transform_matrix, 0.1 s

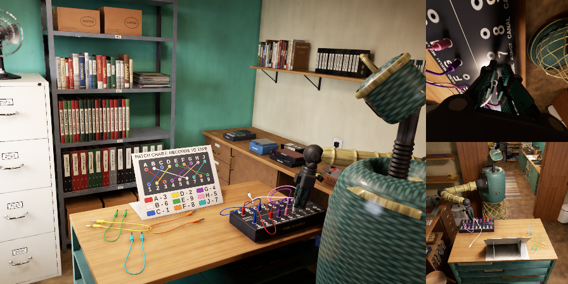R 510 -439 925, 11 11 -99, -70 72 1, 13. Camera -149 907 1575, 64 -72 -26, -74 -67 5
matrix: -0.709 -0.698 0.105 0.510 -0.689 0.716 0.111 -0.439 -0.153 0.006 -0.988 0.925; gripper: 0.013

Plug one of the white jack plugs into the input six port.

matrix: -0.712 -0.697 0.090 0.510 -0.690 0.717 0.093 -0.440 -0.130 0.004 -0.992 0.916; gripper: 0.000
